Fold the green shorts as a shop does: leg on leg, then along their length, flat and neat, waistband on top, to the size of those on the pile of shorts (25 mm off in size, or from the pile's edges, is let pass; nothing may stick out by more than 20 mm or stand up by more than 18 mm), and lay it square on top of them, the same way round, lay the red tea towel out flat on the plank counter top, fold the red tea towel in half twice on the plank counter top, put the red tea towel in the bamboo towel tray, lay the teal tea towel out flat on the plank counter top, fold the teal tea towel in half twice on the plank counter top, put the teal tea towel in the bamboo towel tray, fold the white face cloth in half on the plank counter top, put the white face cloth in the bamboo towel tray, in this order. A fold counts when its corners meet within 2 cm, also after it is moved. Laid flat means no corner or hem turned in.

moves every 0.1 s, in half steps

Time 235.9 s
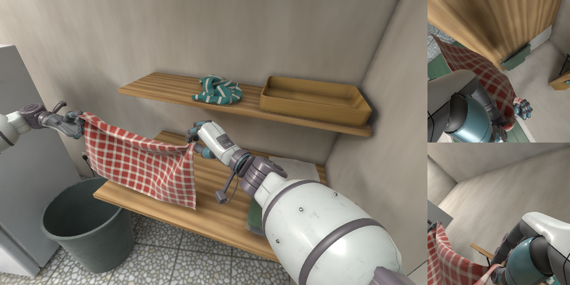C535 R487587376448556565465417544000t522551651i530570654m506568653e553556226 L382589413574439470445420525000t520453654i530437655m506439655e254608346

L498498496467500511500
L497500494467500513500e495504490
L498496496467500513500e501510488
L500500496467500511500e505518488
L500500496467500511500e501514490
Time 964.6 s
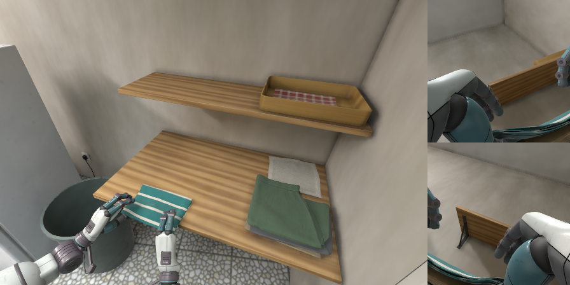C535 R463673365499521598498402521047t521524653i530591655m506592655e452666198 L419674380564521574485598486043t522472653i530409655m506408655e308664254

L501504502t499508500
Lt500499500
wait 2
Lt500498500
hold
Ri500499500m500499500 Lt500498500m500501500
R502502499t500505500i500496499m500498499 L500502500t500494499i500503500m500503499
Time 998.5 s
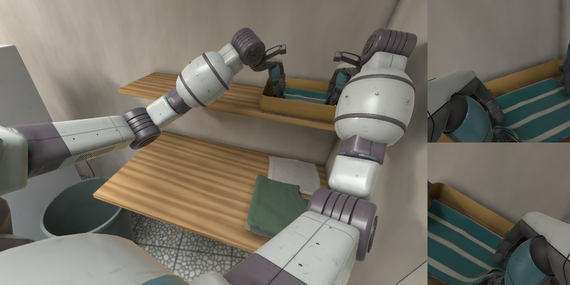C535 R612569425498598520531482593026t521535653i530581654m506581654e568592312 L567569440542591501459520411020t521462653i530422655m506422655e438590398

Ri500507500 L498496496497500500500t500510500i500490500m500491500
Lm500493500
hold
Li500499500
R500500500499500501500 L501500499
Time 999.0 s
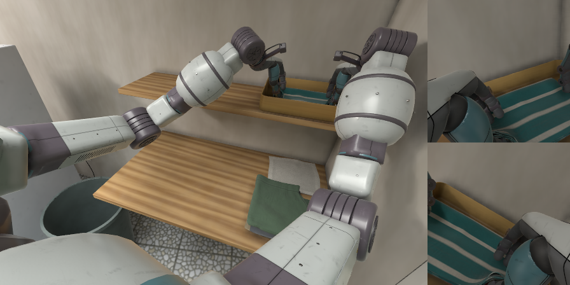C535 R612569425498598519531482594037t521530653i530587654m506587655e568592312 L567569440542591500459520411037t521471653i530413655m506413655e438590398

R498498496496500502500 L500500494496500502500
R498496493492500503500 L497498492492500503500
R498492490489500503500 L495492490487500505500
R495488490487500505500 L495488490487500505500
R495482490489500503500 L497482492492500503500
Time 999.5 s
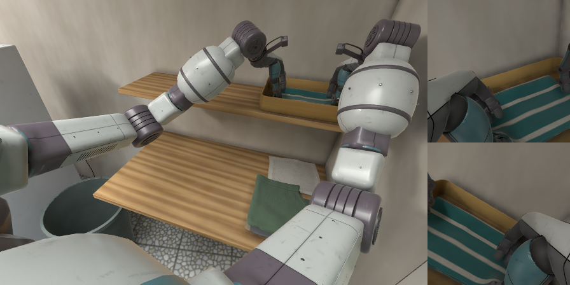C535 R611567422495599511531491595037t521529653i530587654m506587655e569588313 L566568438539592493458511410037t521471653i530413655m506413655e440588398

R497476492 L498476493496500502500
R498472493500500500500 L500470494
R498472496503500500500 L498472496503500500500
R500470497504500498500 L498472496504500498500
R499472499504500498500 L498472496504500498500e497484506
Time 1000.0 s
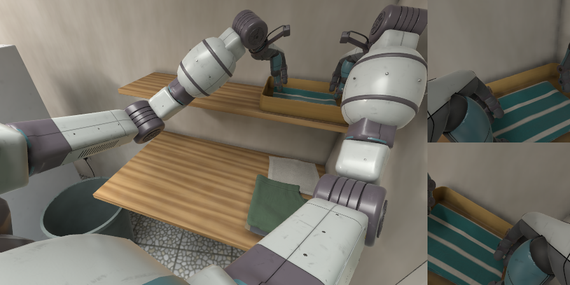C535 R611560421495599512531490595037t521529653i530587654m506587655e570583314 L566560436540591494458512410037t521471653i530413655m506413655e442584399

R497472497504500498500 L500472497504500498500
R498472496506500497500 L499472499507500498500
R500474497507500498500 L498474496
R500474497507500498500 L498472496506500497500
R500474497 L500474497506500497500
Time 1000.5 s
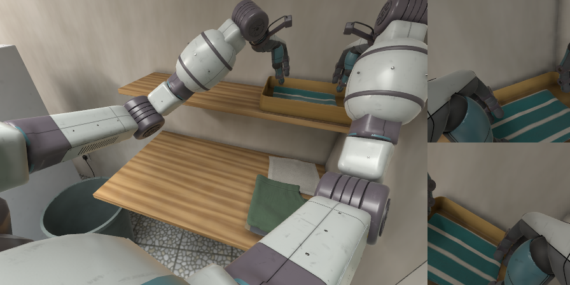C535 R610553420497599517531485594037t521529653i530587654m506587655e570582314 L566553436542591498459517411037t521471653i530413655m506413655e442581400

R500478497504500498500 L499478499504500498500
R499482499 L499482499503500500500
R499488499503500500500 L500486500503500500500
R500492500
hold
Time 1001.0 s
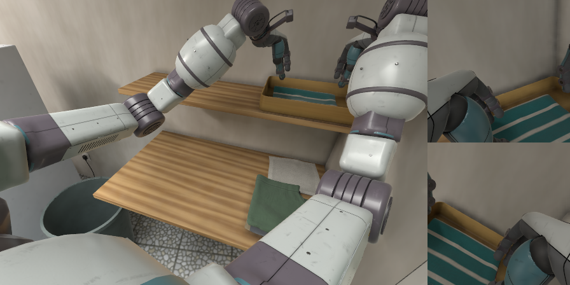C535 R610549420497598519531483594037t521529653i530587654m506587655e571581314 L566550436542591500459519411037t521471653i530413655m506413655e442579400

hold
hold
L490500488504504501500
L478498474507508504500e469496515
L463498457510512507500e457494520
L452494449513516509500t500499500i500501500e455498518
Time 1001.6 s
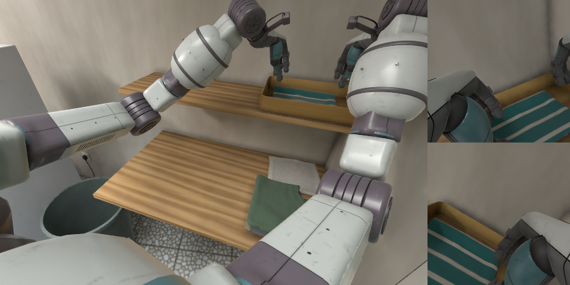C535 R611549420497598519531483594037t521529653i530587654m506587655e571581314 L562549431540592503454523414037t521471653i530413655m506413655e437579403

L444498440516520512500e455504516
L441500437519520515500
L441498437520522516500
L443498441520522516500m500501500
L444498448518522516500
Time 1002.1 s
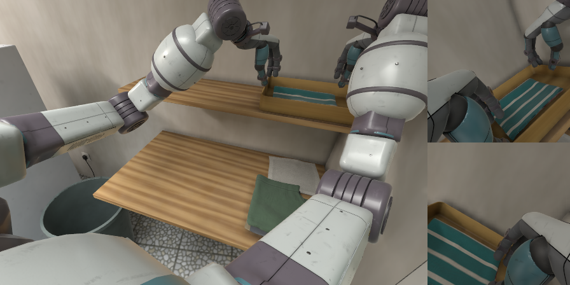C535 R610549420497598519531483594037t521529653i530587654m506587655e571581314 L546549416530594513437530429036t521470653i530414655m506413655e425580407

L446500452516522515500
L445508459515516511500
L446520464510508504500
L445544468507502498500e441536502
L444566469504500496500e431552495
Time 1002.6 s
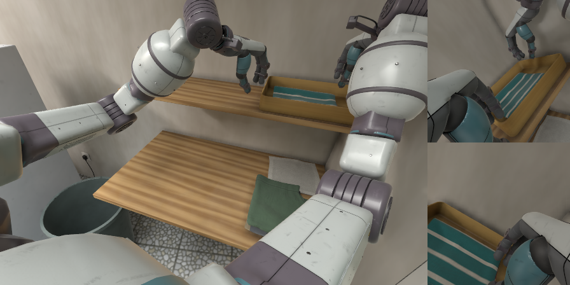C535 R610549420497598519531483594037t521529653i530587654m506587655e571581315 L532553406527594522428535440036t521470653i530414655m506414655e413583408

L445588474504498496500e425566487
L450598478504498496500e423572480
L460604484504498496500e423572474
L469602490504498496500e428568471
L481598496504498496500e437560468
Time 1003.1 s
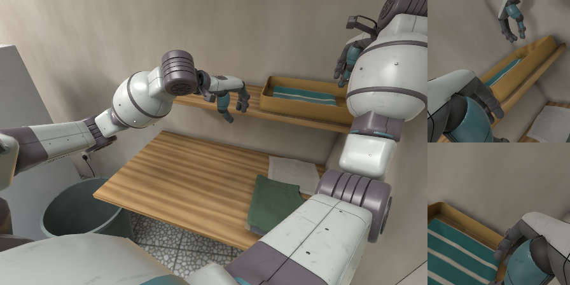C535 R610549420497598519531483594037t521529653i530587654m506587655e571581315 L521578401531591527431541441036t521470653i530414655m506414655e393601403

L489598500503500497500e441556467
L492598503503500497500e442554465
L492600506504500496500e442554462
L495602506504500496500e446552461
L495602506504500496500e449548461
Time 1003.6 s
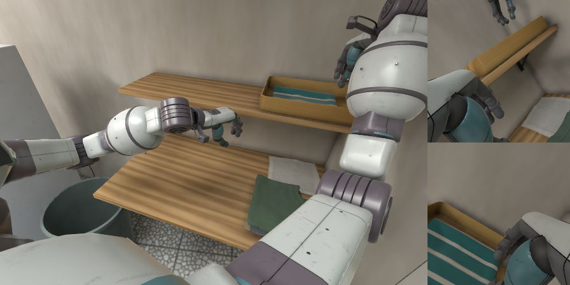C535 R610549420497598519531483594037t521529653i530587654m506587655e571581314 L518603402534589530432545442036t521470653i530414655m506414655e378615394

L496598507505500494500e452544461
L499594507505500494500e458540460
L502584510503500494500
L507578512501502496500
L519574526503502497500
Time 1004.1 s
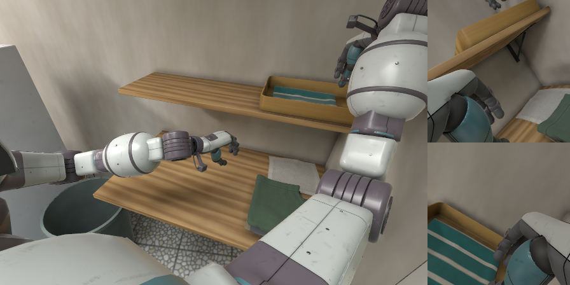C535 R610549420497598519531483594037t521529653i530587654m506587655e571581314 L519627404538587532434550444036t521470653i530414655m506414655e369625384

L535568541503502497500e511518488
L553562555503502497500e530512498
L562556563503502497500
L567548566503504497500
L567542563
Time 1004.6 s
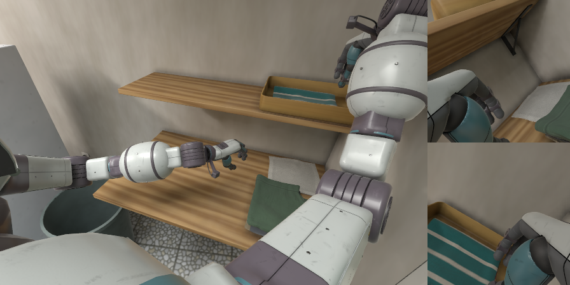C535 R610549420498598519531483594037t521529653i530587654m506587655e571581314 L532643418540585533434552446036t521470653i530414655m506414655e377629383

L568534559500504500500e563496512
L571526556e567488519
L576520557497504500500
L580520552499504501500
L582516552499504501500
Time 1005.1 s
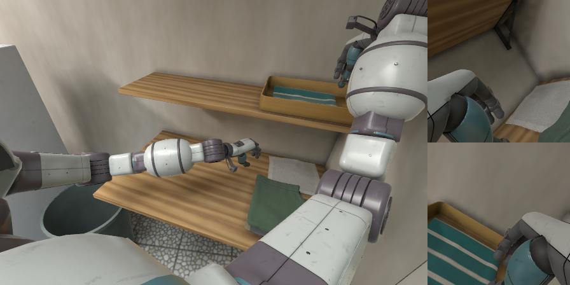C535 R610549420498598519531483594037t521529653i530587654m506587655e571581315 L551650432541586531431551448036t521470653i530414655m506414655e395627387

L584518548499504501500
L582522544499504501500e588474508
L582524538499504501500e589474504
L582528535499502501500e593474497
L582534533e596476491
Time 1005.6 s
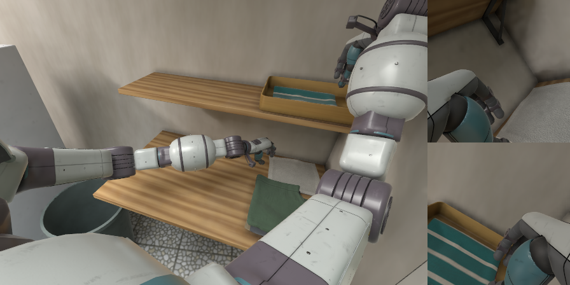C535 R610549420498598519531483594037t521529653i530587654m506587655e571581314 L572657443540587528429549450036t521470653i530414655m506414655e418620388

L577532529499500501500e593476488
L567528522e586478484
L553522517499502501500e569482485
L539514511e552484486
L520508505e529492492
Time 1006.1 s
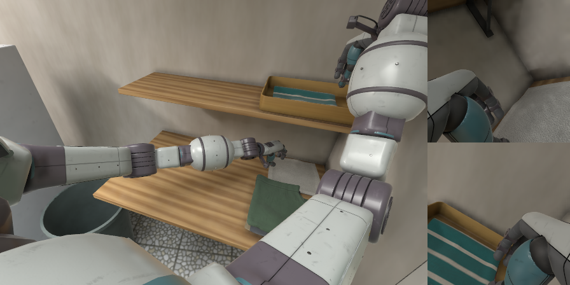C535 R611549420497598519531483594037t521529653i530587654m506587655e571581315 L587665448539588527427547450036t521470653i530414655m506414655e438615385

hold
hold
hold
L503502503
L506508503
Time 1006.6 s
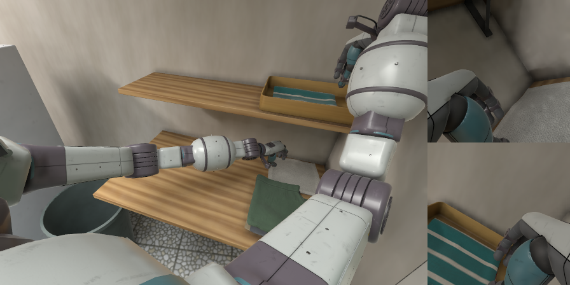C535 R610549420497598519531483594037t521529653i530587654m506587655e571581315 L588665448539588527427547450036t521470653i530414655m506414655e439614384

L509512503
L510514504
L509518505
L507522507
L507522504
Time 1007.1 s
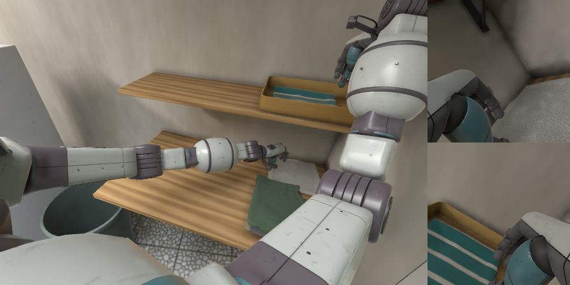C535 R610549420497598519531483594037t521529653i530587654m506587655e571581314 L590669449539588527427547450036t521470653i530414655m506414655e444614382

L506520503
L501514501
L500512500
hold
hold
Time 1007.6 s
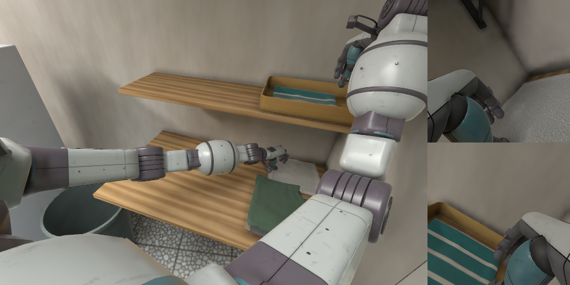C535 R610549420498598519531483594037t521529653i530587654m506587655e571581315 L591672450539588527427547450034t521469653i530414655m506414655e446614380

Lt501501500
hold
L499504501t501502500
L493504504500498500500
L486504506t501503501
L476504511500498500500
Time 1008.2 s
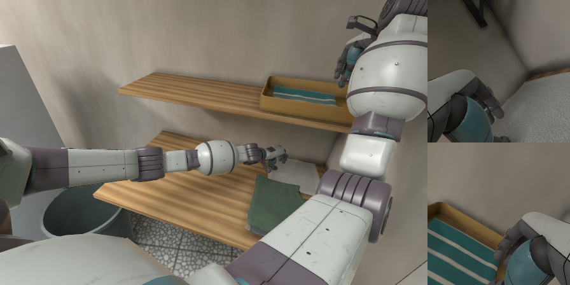C535 R610549420497598519531483594037t521529653i530587654m506587655e571581314 L590673450539588527428547449033t523467653i530414655m506414655e445615381

L468502514500498500500t499504501
L460504517500496500500t498505501
L457504517500496500500
L455504518500496500500t498505500
L455504518500496500500t497505500e458510513
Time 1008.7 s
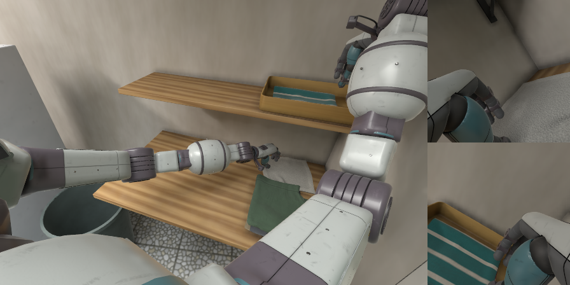C535 R610549420497598519531483594037t521529653i530587654m506587655e571581314 L580672454538588528429547447034t523469653i530414655m506414655e435619383

L454504520500496500500e457508511
L453504519500496500500e457508511
L454504517500494500500e458510510
L454506517e459510508
L454504517500496503500t497504501
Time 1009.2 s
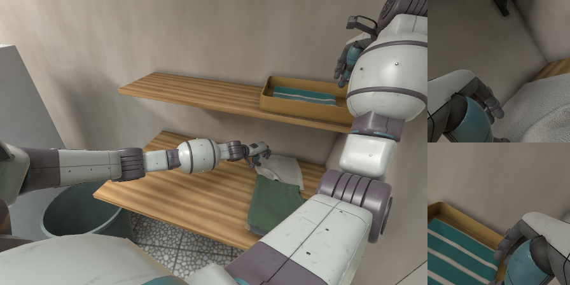C535 R610549420497598519531483594037t521529653i530587654m506587655e571581314 L569673458537588529432547444035t522470653i530414655m506414655e425621386

L453504519500496503500
L454506517499496501500
L453506519499496501500t498503500
L454506520500496500500
L454504517500496500500
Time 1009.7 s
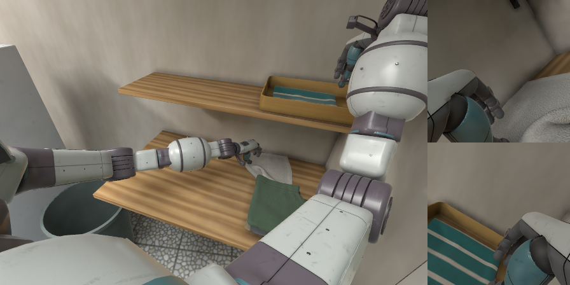C535 R610549420497598519531483594037t521529653i530587654m506587655e571581314 L558673462535589530433546442035t521470653i530414655m506414655e415622387

L459504514499496501500
L464504513499496501500
L472504509
L479504508501498501500
L486504506
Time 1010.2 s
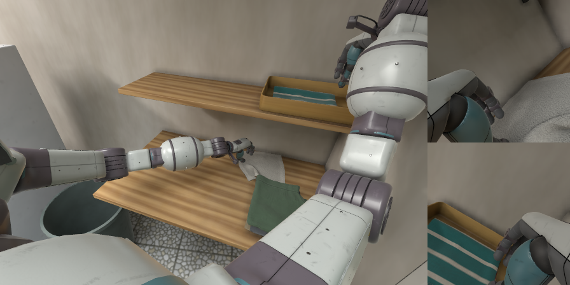C535 R610549420497598519531483594037t521529653i530587654m506587655e571581314 L550673465534589531435546440036t521470653i530414655m506414655e408623388

hold
Lt499502501
hold
Lt500502500
L490506505500498500500
L480506506
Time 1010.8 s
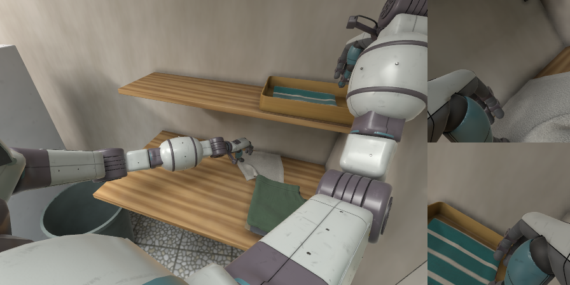C535 R610549420497598519531483594037t521529653i530587654m506587655e571581314 L548673466533589531435546439034t522469653i530414655m506414655e407623388

L468504511500496500500e473500505
L459502514500494500500
L448502517499492501500t499504501
L444502519499492501500
L441504519500492500500
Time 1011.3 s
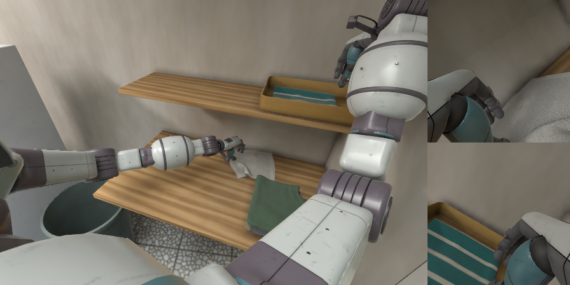C535 R610549420497598519531483594037t521529653i530587654m506587655e571581315 L538673469531589532438545436036t521470653i530414655m506414655e399624388

L441504516500492500500
L440504518499492501500
L440504518499492501500e455496502
L441504519499492501500
L441504519500492500500
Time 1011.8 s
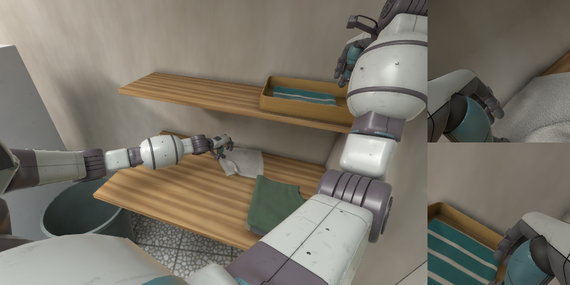C535 R610549420497598519531483594037t521529653i530587654m506587655e571580314 L523673473528590534442544431035t522470653i530414655m506414655e388624388

L440504518500492500500
L440504515499494501500
L440504515499494501500
L441504516499492501500t498503500
L440504515500492500500e457496496
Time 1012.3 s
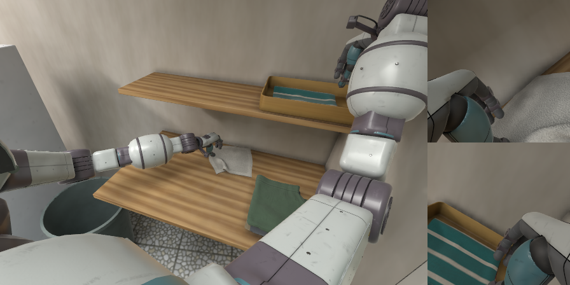C535 R610549420497598519531483594037t521529653i530587654m506587655e571581314 L507673478526590535447543427035t521470653i530414655m506414655e377625387

L440502515501492501500
L438502516500492503500
L441504513499494501500
L444502513499494501500t499502500
L452502510500494500500
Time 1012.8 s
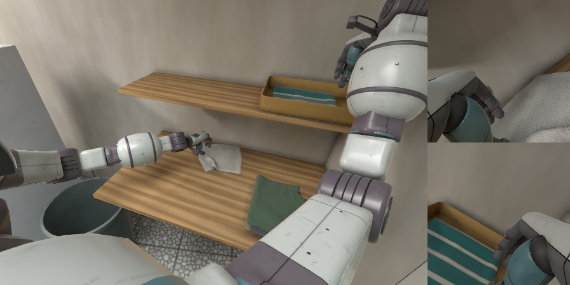C535 R610549420497598519531483594037t521529653i530587654m506587655e571581314 L492673481523591536452542424036t521471653i530414655m506414655e366623385

L463502507
L475504507500496500500t500501500
L487502505
hold
hold
L497492500
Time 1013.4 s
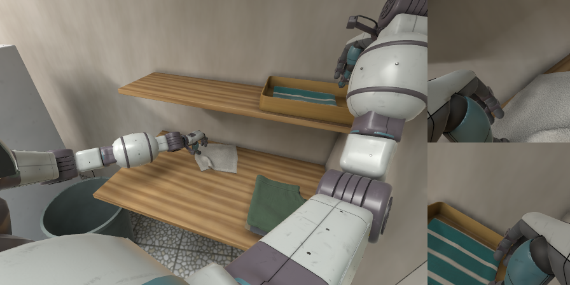C535 R610549420497598519531483594037t521529653i530587654m506587655e571581314 L487673482522591536453542422035t521470653i530414655m506414655e363623384

L496480499
L494464497t499501501e483478512
L493454496t500499500
L489450495
L483454489
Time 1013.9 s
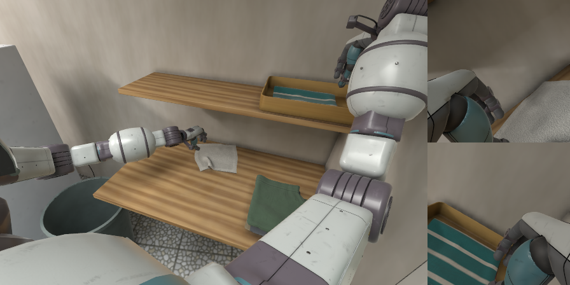C535 R610549420497598519531483594037t521529653i530587654m506587655e571580314 L485664482522590537454543422036t521470653i530414655m506414655e359618386

L475456485500498500500
L465460481
L460466476499498501500
L452468475500498500500
L452472472500498500500
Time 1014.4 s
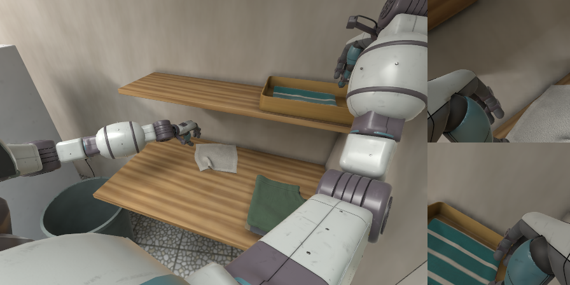C535 R610549420497598519531483594037t521529653i530587654m506587655e571581314 L476654476521590537455543422036t521470653i530414655m506414655e348614385

L452482472e447476489
L461486477e457478493
L471494484499498501500e469484493
L486498492
hold
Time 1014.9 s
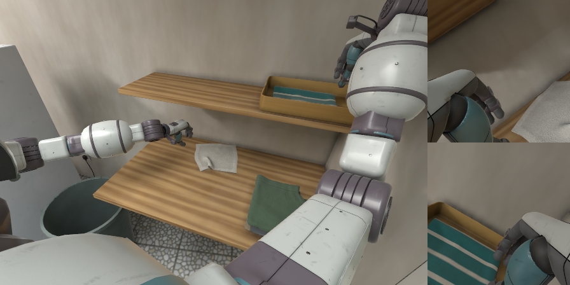C535 R610549420497598519531483594037t521529653i530587654m506587655e571580315 L467651471520590537456543421036t521470653i530414655m506414655e338610383

hold
hold
L500500500 B499500501
B492503507
B478507519
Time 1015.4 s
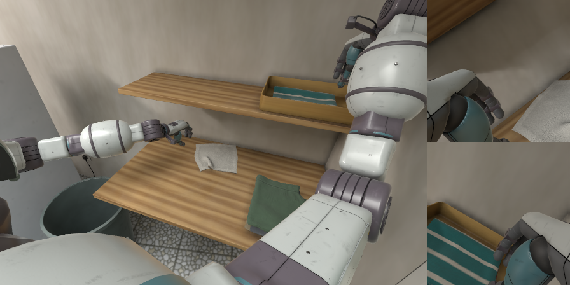C535 R609550421497598519530483594037t521529653i530587654m506587655e569580315 L466651471520591537456542421036t521470653i530414655m506414655e336609381

B463511533
B451514544
B444516549
B444516548
B451514543
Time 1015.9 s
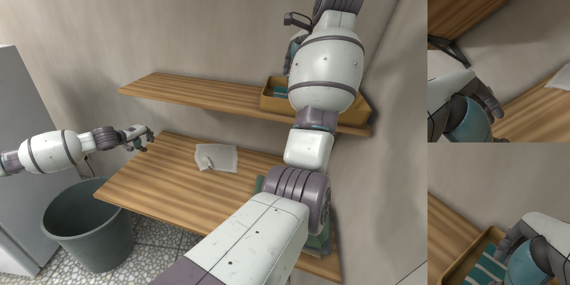C535 R568548427495598518517483597037t521529653i530587654m506587655e541580317 L420651458515591539467542415036t521470653i530414655m506414655e301609348

R512508503500500500500 L508502501500500500500 B462510533
B477506520
hold
hold
hold
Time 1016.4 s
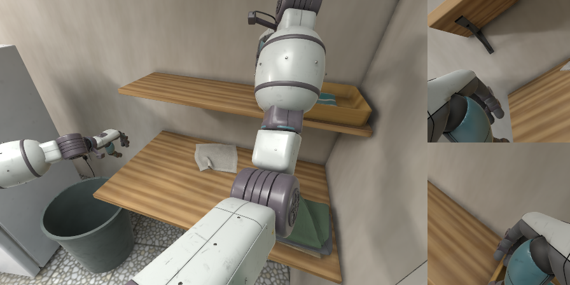C535 R544548428494598518509482598037t521529653i530587654m506587655e529580316 L393650446512590541474543413036t521470653i530414655m506414655e286609332

hold
hold
hold
hold
L501502502
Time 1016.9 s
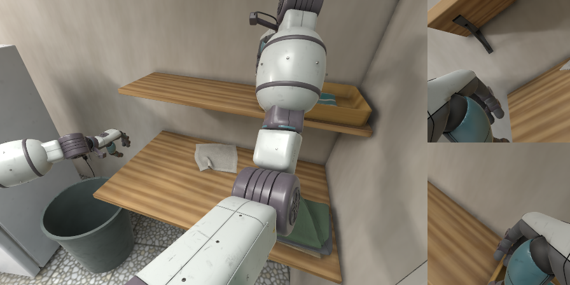C535 R544548428494598518509482598037t521529653i530587654m506587655e529580317 L393651446512591541474542413036t521470653i530414655m506414655e287609332

hold
hold
E500501
E509514
E527540
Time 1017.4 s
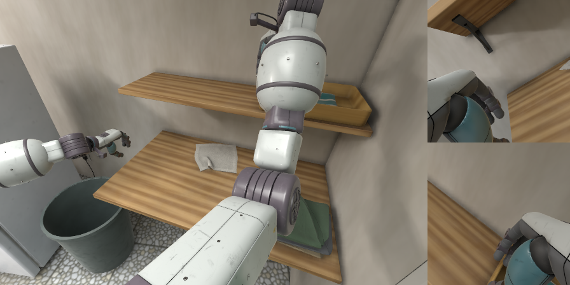C535 R544549428494598518509483598037t521529653i530587654m506587655e529581317 L393651447512591541474542413036t521470653i530414655m506414655e287609332

E546567
E556582
E551574
E533549
hold
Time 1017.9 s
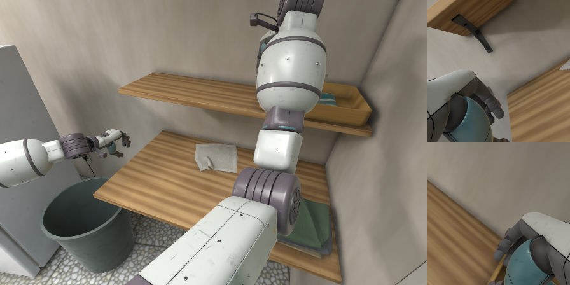C535 R545549428494598518509483598037t521529653i530587654m506587655e529581317 L394651447512591541474542413036t521470653i530414655m506414655e287610332

hold
hold
hold
hold
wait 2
Le511528488
